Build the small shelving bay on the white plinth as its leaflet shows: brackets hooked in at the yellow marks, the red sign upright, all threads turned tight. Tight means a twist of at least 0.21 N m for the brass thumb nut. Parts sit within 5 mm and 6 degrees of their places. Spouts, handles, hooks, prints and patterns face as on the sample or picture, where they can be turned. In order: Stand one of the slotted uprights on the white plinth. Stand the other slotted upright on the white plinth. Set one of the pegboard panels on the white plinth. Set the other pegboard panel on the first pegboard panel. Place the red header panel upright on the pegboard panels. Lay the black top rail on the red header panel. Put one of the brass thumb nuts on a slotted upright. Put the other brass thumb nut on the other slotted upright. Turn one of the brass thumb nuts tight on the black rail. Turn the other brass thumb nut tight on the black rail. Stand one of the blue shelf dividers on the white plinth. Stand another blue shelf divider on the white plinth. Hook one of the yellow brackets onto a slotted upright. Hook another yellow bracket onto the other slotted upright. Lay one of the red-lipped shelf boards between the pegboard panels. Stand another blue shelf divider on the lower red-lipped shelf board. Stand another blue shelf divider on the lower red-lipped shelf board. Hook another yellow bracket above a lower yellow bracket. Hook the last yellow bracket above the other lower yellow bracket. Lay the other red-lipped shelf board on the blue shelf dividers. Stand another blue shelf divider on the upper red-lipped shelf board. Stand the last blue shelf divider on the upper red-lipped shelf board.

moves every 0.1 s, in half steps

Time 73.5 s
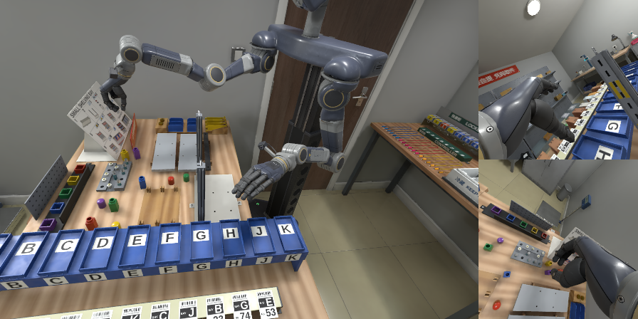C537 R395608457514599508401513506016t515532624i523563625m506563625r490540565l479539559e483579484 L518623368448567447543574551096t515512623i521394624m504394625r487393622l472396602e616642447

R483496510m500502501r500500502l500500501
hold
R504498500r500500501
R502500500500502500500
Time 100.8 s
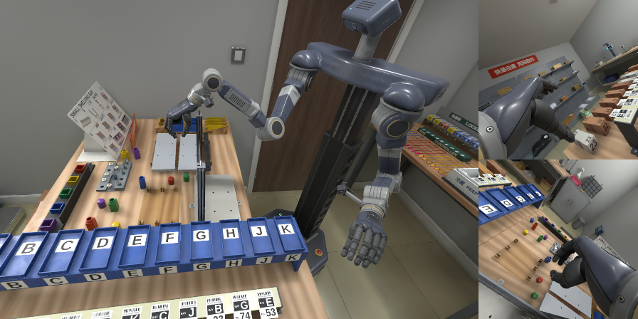C537 R455620439494600499404494472017t515531624i524563625m506564625r490540565l479539560e544616456 L587634333453563438531577555096t515512623i521394624m504394625r487393622l472396602e673649429

Rt500498501i500502501m500501501 B516462484
Rm500501500 B519454481
B521447478
Rt500499500 B523443477
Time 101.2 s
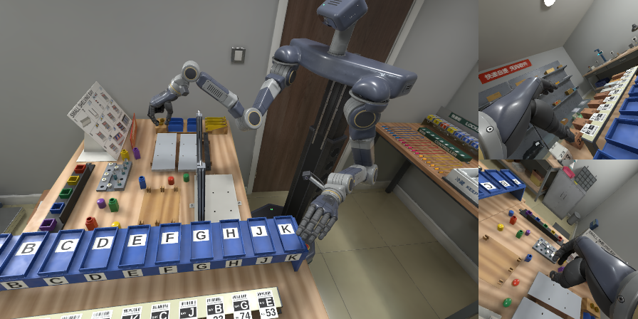C537 R431621463495600498403495478020t515529625i524564626m506565625r490540565l479539560e524616472 L556634349450563441535577553096t515512623i521394624m504394625r487393622l472396602e652649438

R506496501 L508498503500498502500 B523441476
B523441476
L502498502 B522444477
B521449479
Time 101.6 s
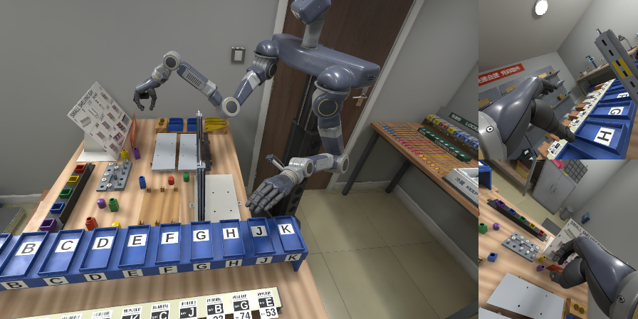C537 R408621491495600499401495485020t515529624i524564626m506565625r490540565l479539560e501616494 L524634369446563444538577551096t515512623i521394624m504394625r487393622l472396602e625649452

B519455481
B515464485
B511474489
B506485494
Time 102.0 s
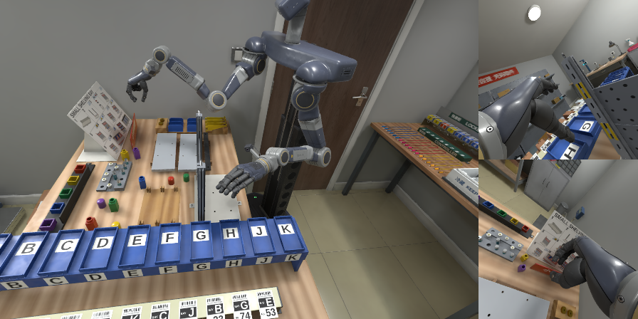C537 R394621509495600499401495489020t515529624i524564626m506565625r490540565l479539560e486616509 L505634382443563447540577549096t515512623i521394624m504394625r487393622l472396602e608649461

hold
hold
hold
hold
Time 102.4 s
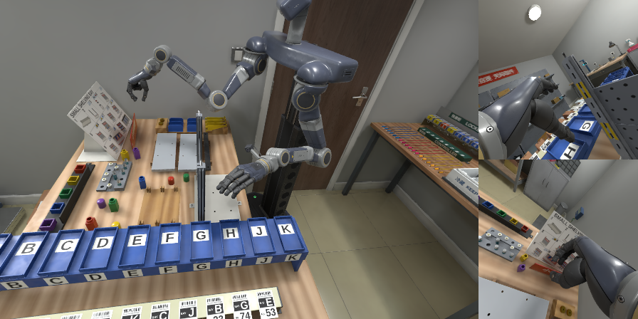C537 R396620508495600499401495489020t515529624i524564626m506565625r490540565l479539560e485616510 L507634381443563447540577549096t515512623i521394624m504394625r487393622l472396602e607649462

hold
hold
hold
hold
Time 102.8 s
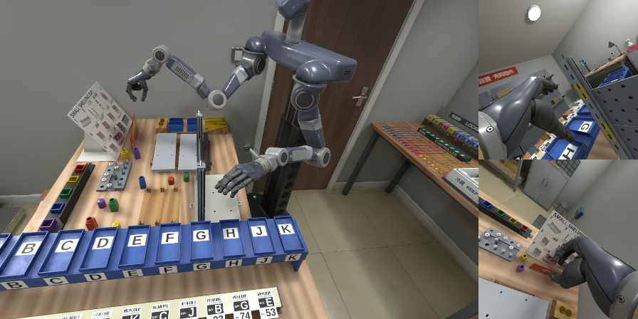C537 R395621509495600499401495489020t515529624i524564626m506565625r490540565l479539560e485616510 L506634381443563447540577549096t515512623i521394624m504394625r487393622l472396602e607649462

hold
hold
R492514514500498500500
R481532527500496500500
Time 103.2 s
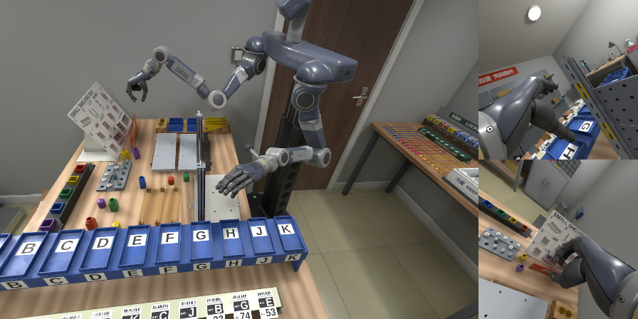C537 R394623510495600499401495488020t515529624i524564626m506565625r490540565l479539560e485616511 L506634381443563447540577549096t515512623i521394624m504394625r487393622l472396602e607649462

R467552539500494498500
R460566549500492498500
R454576553500492498500
R454580553502492498500
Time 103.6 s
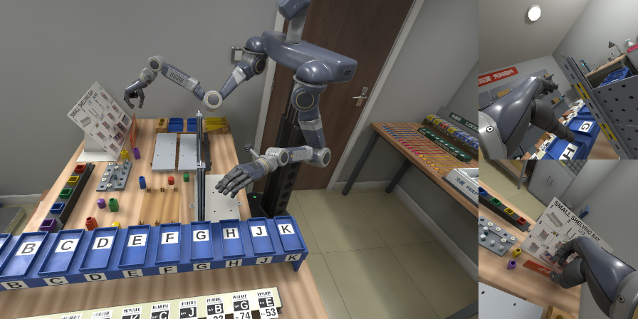C537 R384638520497600500402497483020t515529624i524564626m506565625r490540566l479539560e481620518 L506634381443563447540577549096t515512623i521394624m504394625r487393622l472396602e607649462

R454580553502492498500
R454580553500492498500
R452580556500492500500
R452578556500492500500
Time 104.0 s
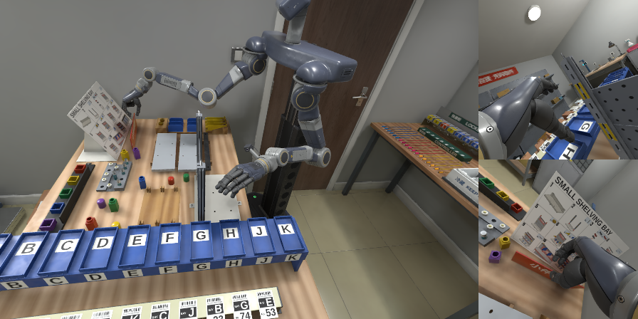C537 R374656532499600500403499477020t515529624i524564626m506565625r490540566l479539560e474621528 L506634381443563447540577549096t515512623i521394624m504394625r487393622l472396602e607649462

R456572553500494500500
R462564549500494500500
R475550535500496500500
R489534518
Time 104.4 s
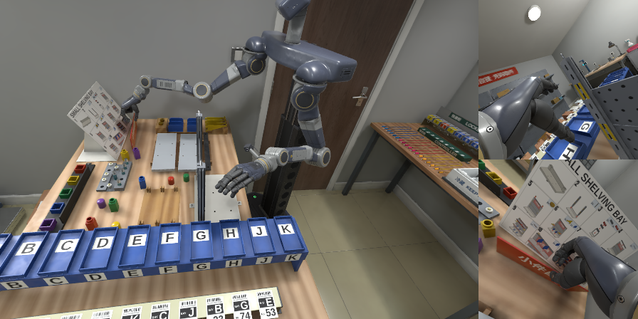C537 R366669541500600500404500473020t515529624i524564626m506565625r490540566l479539560e467619539 L506634381443563447540577549096t515512623i521394624m504394625r487393622l472396602e607649462

R496516506
hold
hold
hold
hold
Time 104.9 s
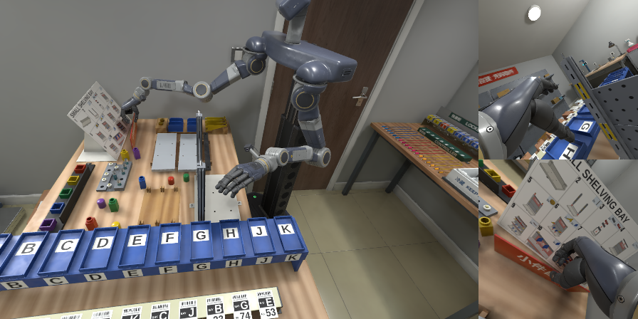C537 R366670541500600500404500473020t515529624i524564626m506565625r490540566l479539560e467619540 L506634381443563447540577549096t515512623i521394624m504394625r487393622l472396602e607649462

hold
R502514500
R502530500
R502536500
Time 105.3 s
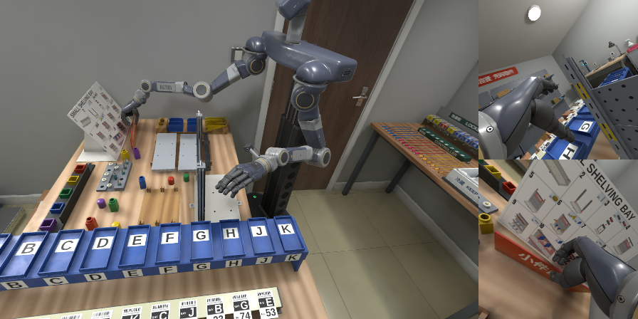C537 R366675541500600500404500473020t515529624i524564626m506565625r490540566l479539560e467619541 L506634381443563447540577549096t515512623i521394624m504394625r487393622l472396602e607649462

R502530502
R502526500
R502522500
R502514502
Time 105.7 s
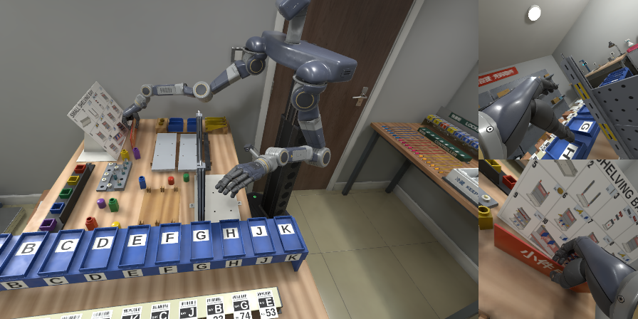C537 R366681541500600500404500473020t515529624i524564626m506565625r490540566l479539560e467620543 L506634381443563447540577549096t515512623i521394624m504394625r487393622l472396602e607649462

hold
hold
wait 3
R504496498
hold
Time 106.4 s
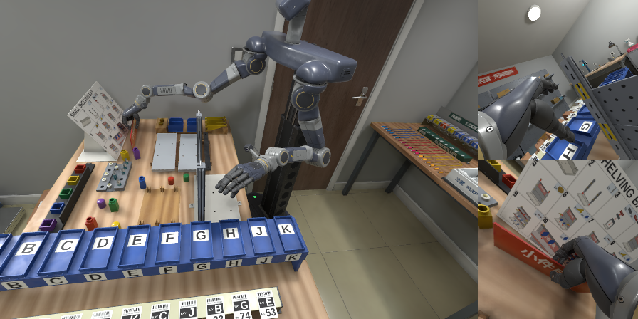C537 R366681541500600500404500473020t515529624i524564626m506565625r490540566l479539560e467620544 L506634381443563447540577549096t515512623i521394624m504394625r487393622l472396602e607649462

hold
hold
Rt500505500i500493500m500495500
hold
Rt500505500i500493499m500495500
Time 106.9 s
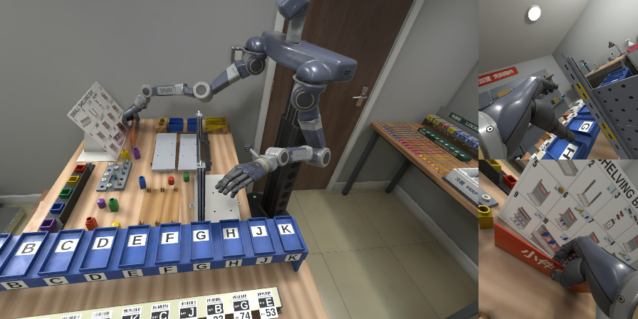C537 R366681541500600500404500473013t515532624i524560626m506561625r490540566l479539560e467620543 L506634381443563447540577549096t515512623i521394624m504394625r487393622l472396602e607649462

Rt500505500i500493499m500495500
Rt500504500i500494500m500495500
Rt500505500i500495500m500495500
Rt500505500m500495500
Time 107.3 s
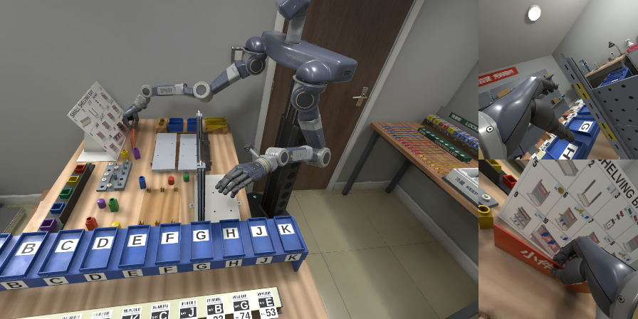C537 R366681541500600500404500473003t515537625i524553626m506555625r490540566l479539560e467620543 L506634381443563447540577549096t515512623i521394624m504394625r487393622l472396602e607649462

Rt500500499i500500499m500495500
Rt501511496i498493498m500496498r500500499l500501499
Rt502521491i497488495m499493495r500500497l500500498
Rt503530487i496485494m499490493l501500497
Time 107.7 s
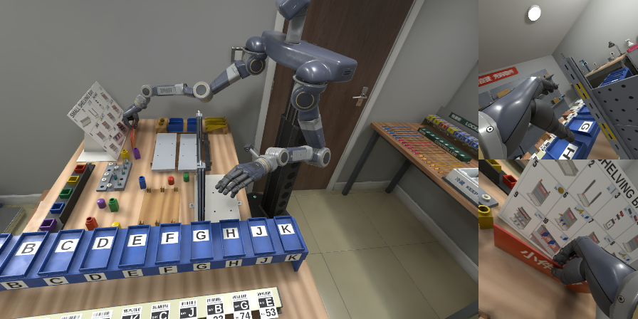C537 R366681541500600500404500473000t515538624i524552626m506553625r490540564l479539559e467620543 L506634381443563447540577549096t515512623i521394624m504394625r487393622l472396602e607649462

Rt503528487r500500497l501500497
Rr500500497
Ri496485493m499489494l501500498
Rr500500497l500500498
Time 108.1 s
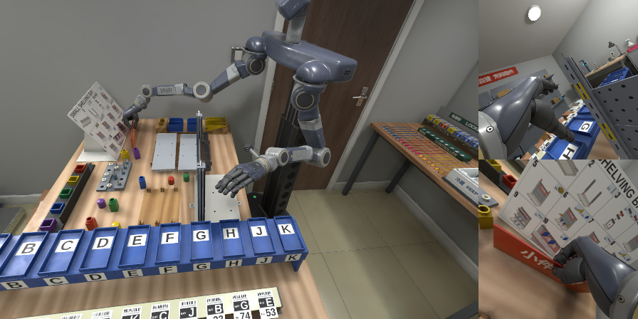C537 R366681541500600500404500473000t515540624i522553626m506553625r491540561l479539555e467620543 L506634381443563447540577549096t515512623i521394624m504394625r487393622l472396602e607649462

hold
Rt504526488i500484493r499500497l500500498
hold
Ri502483493r500501498l500501498
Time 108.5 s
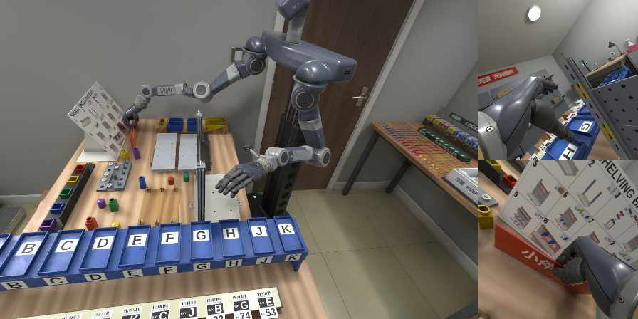C537 R366681541500600500404500473000t514539624i517552625m506553624r490540558l479539553e467620543 L506634381443563447540577549096t515512623i521394624m504394625r487393622l472396602e607649462

Ri504487495r500501499l502499503
Ri504489496
hold
Ri498488495l501499503
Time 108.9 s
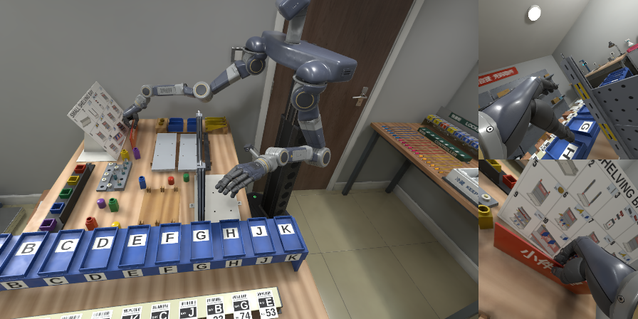C537 R366681541500600500404500473000t515539624i522553626m506553625r490540558l480538556e467620543 L506634381443563447540577549096t515512623i521394624m504394625r487393622l472396602e607649462

Rl501499503
Rl501499502
hold
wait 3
R504486500
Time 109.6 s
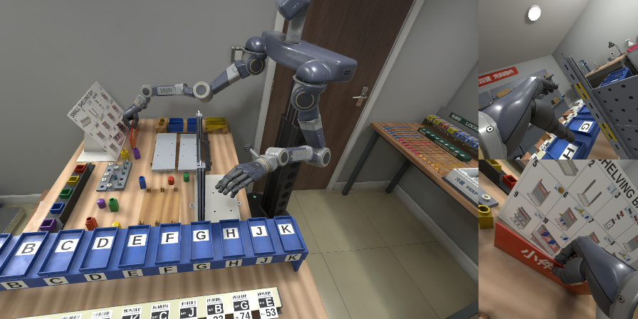C537 R366681541500600500404500473000t515540624i521553626m506553625r490541557l480537558e467620543 L506634381443563447540577549096t515512623i521394624m504394625r487393622l472396602e607649462

R502470500e498490486
R500450504
R500430508
R504410508500502502500
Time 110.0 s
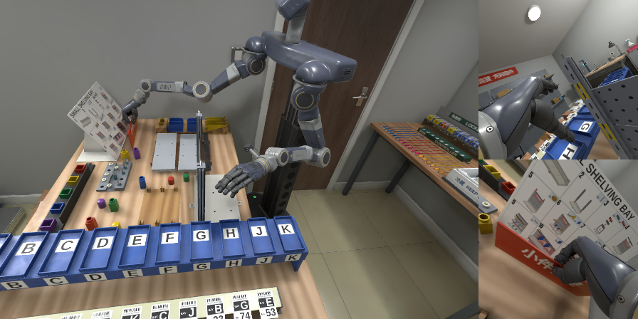C537 R365672541500600500404500473000t515540624i521553626m506553625r490541557l480537558e467618540 L506634381443563447540577549096t515512623i521394624m504394625r487393622l472396602e607649462

R508400500
R517402479498504500500
R525408461
R534418445500502502500
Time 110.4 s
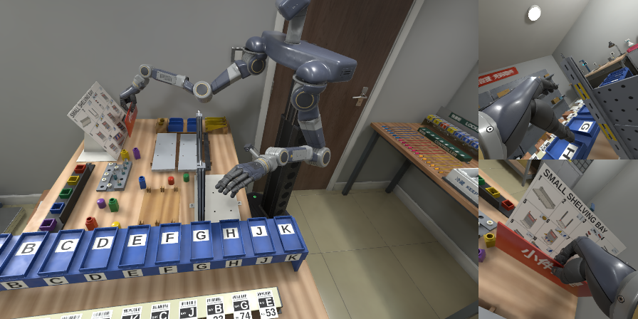C537 R368651538499600499403499476000t515540624i521553626m506553625r490541557l480537558e468616533 L506634381443563447540577549096t515512623i521394624m504394625r487393622l472396602e607649462

R538426437500502502500
R538436435500502500500e523490451
R536444437500502500500
R529460451
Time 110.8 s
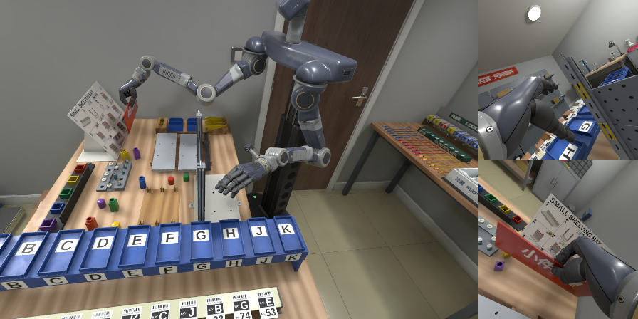C537 R376637523497600499403497477000t515540624i521553626m506553625r490541557l480537558e473615523 L506634381443563447540577549096t515512623i521394624m504394625r487393622l472396602e607649462

R519474467
R510486486
hold
hold
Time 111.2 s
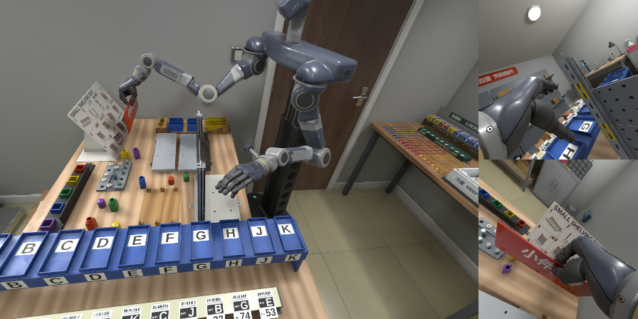C537 R378634519498600499403497477000t515540624i521553626m506553625r490541557l480537558e475614520 L506634381443563447540577549096t515512623i521394624m504394625r487393622l472396602e607649462

hold
hold
hold
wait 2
R502498502 B499503500
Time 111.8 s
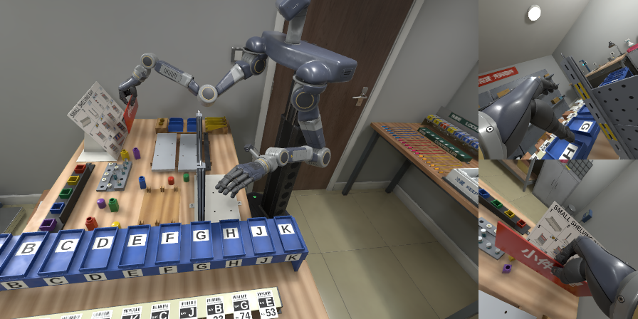C537 R378634519498600499403498477000t515540624i521553626m506553625r490541557l480537558e475614521 L506634381443563447540577549096t515512623i521394624m504394625r487393622l472396602e607649462

B494511500
B488523500
B482534500
B478544500
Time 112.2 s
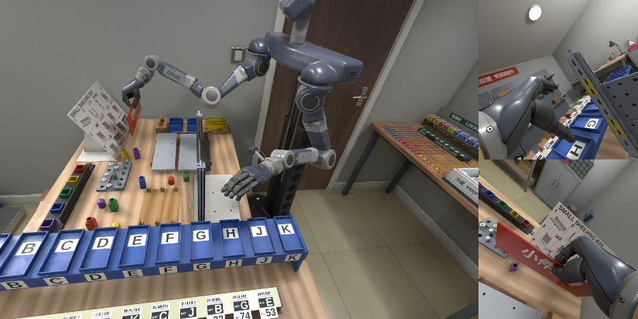C537 R385635514498600499403498477000t515540624i521553626m506553625r490541557l480537558e483614515 L513634376444563447540577549096t515512623i521394624m504394625r487393622l472396602e616649456

B474550500
B472554499
B471555499
B473553499
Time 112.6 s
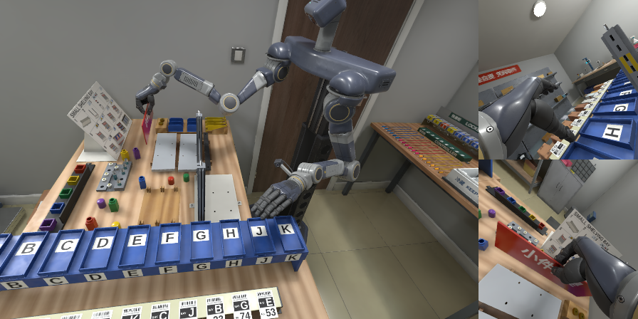C537 R408634498498600499403498477000t515540624i521553626m506553625r490541557l480537558e504614499 L535634360443563447540577549096t515512623i521394624m504394625r487393622l472396602e636649440

B475548500
B479541500
B484531500
B490520500
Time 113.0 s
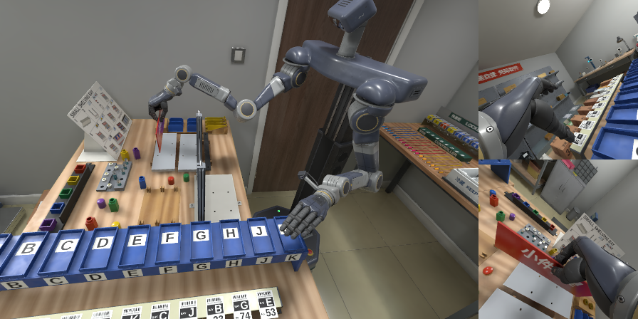C537 R425633485497600500403497477000t515540624i521553626m506553625r490541557l480537558e520614487 L552634347443563447540577549096t515512623i521394624m504394625r487393622l472396602e652649428

B495509500
hold
hold
hold
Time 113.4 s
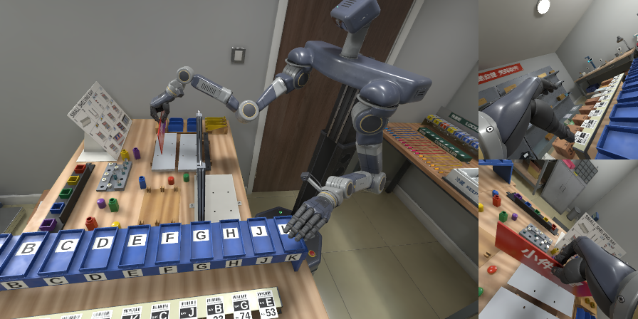C537 R425634485498600499403498478000t515540624i521553626m506553625r490541557l480537558e522614486 L552634347443563447540577549096t515512623i521394624m504394625r487393622l472396602e654649427

hold
hold
hold
hold
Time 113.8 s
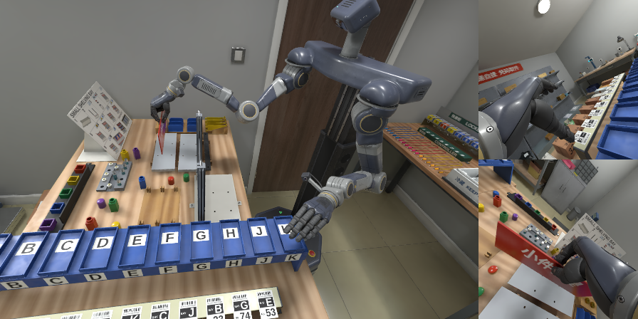C537 R426634484498600499403497477000t515540624i521553626m506553625r490541557l480537558e522614486 L554634346443563447540577549096t515512623i521394624m504394625r487393622l472396602e655649427

hold
hold
R514486488
R525470471
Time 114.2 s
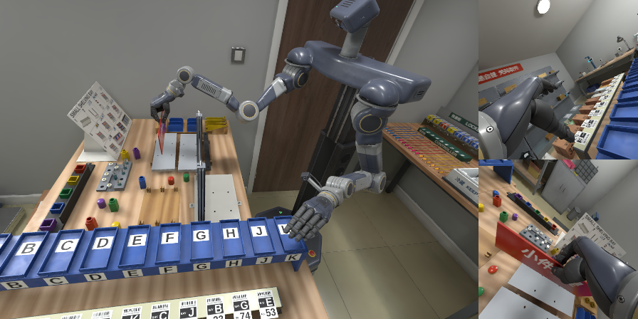C537 R427633484498600499403498477000t515540624i521553626m506553625r490541557l480537558e523614485 L553634346443563447540577549096t515512623i521394624m504394625r487393622l472396602e655649426

R534452453500502502500
R542438441
R542428433500502500500
R538424431500502500500
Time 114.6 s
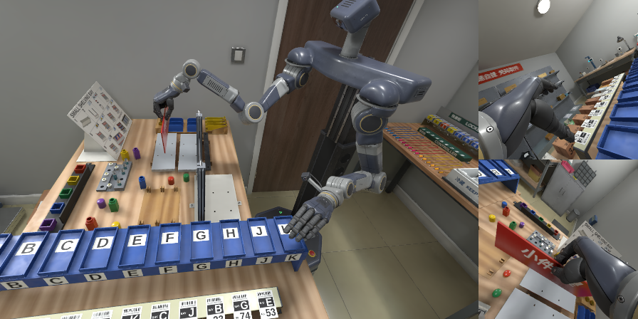C537 R435621471497600499402497479000t515540624i521553626m506553625r490541557l480537558e527611478 L553634346443563447540577549096t515512623i521394624m504394625r487393622l472396602e655649427

R538424431500502500500
R542424433500502500500
R546426432498502500500e519456463
R550430432498502502500
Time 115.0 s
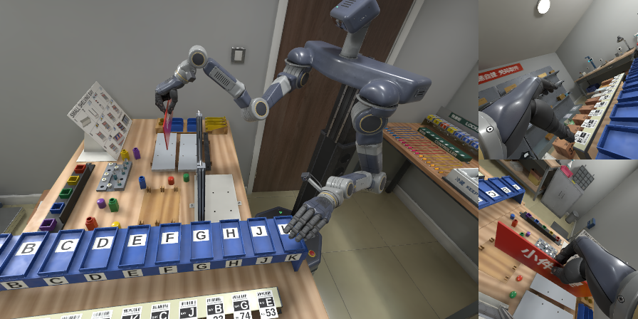C537 R443605456496600499402496480000t515540624i521553626m506553625r490541557l480537558e530603471 L553634346443563447540577549096t515512623i521394624m504394625r487393622l472396602e655649427

R556432432500502502500
R562438436500502500500
R566442436
R570446438500502500500
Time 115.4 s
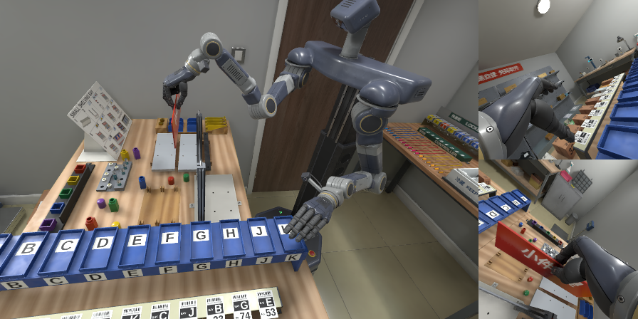C537 R456592440496600499402495482000t515540624i521553626m506553625r490541557l480537558e536596464 L553634346443563447540577549096t515512623i521394624m504394625r487393622l472396602e655649426

R576450439
R578456441
R572464448e541478477
R563478458e537486481
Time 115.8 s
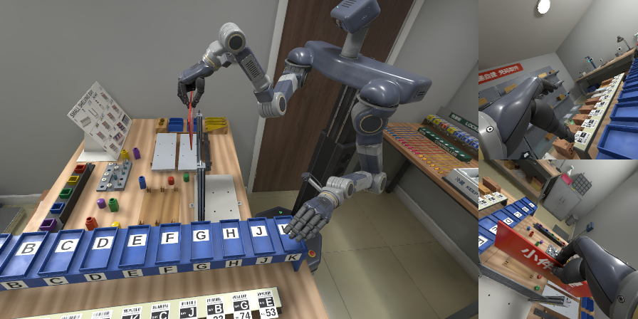C537 R472583427495600499402495482000t515540624i522553626m506553625r490541557l480537558e544591458 L553634346443563447540577549096t515512623i521394624m504394625r487393622l472396602e655649427

R543498473e528502489
R524514487
R510522496
R504524502
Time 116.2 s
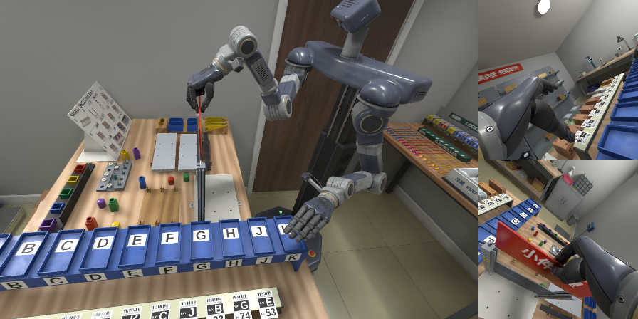C537 R479585422495600499402495482000t515540624i522553626m506553625r490541557l480537558e549593457 L553634346443563447540577549096t515512623i521394624m504394625r487393622l472396602e655649427

R502514504
R502502504
hold
R502498504500502500500
